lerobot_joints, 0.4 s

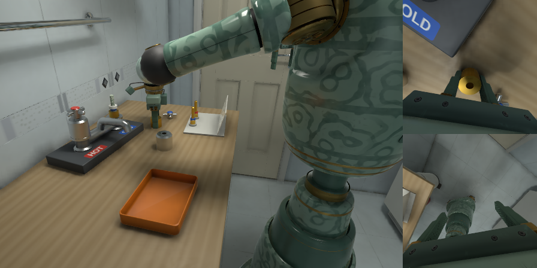R joints 93 54 -88 117 -127 111 -153, 414 -232 204, 0 0 -100, 0 -100 0, 110. L joints 63 42 -71 71 98 -95 114, 529 328 15, 0 0 -100, 85 -52 0, 40. Torso joints 392. Base. Camera -266 698 409, 72 -53 -45, -58 -81 3
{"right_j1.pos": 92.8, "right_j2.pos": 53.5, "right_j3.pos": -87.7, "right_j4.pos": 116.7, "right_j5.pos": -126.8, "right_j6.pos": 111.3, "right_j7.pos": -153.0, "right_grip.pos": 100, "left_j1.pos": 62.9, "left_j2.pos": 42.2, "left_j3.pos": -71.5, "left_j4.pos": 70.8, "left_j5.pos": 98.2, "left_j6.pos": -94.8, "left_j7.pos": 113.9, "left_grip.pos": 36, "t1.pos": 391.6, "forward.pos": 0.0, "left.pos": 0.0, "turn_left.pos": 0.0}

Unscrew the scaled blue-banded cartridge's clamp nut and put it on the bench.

{"right_j1.pos": 92.8, "right_j2.pos": 53.5, "right_j3.pos": -87.7, "right_j4.pos": 116.7, "right_j5.pos": -126.8, "right_j6.pos": 111.3, "right_j7.pos": -153.0, "right_grip.pos": 100, "left_j1.pos": 63.0, "left_j2.pos": 42.0, "left_j3.pos": -71.7, "left_j4.pos": 70.8, "left_j5.pos": 97.9, "left_j6.pos": -95.1, "left_j7.pos": 114.4, "left_grip.pos": 54, "t1.pos": 391.6, "forward.pos": 0.0, "left.pos": 0.0, "turn_left.pos": 0.0}
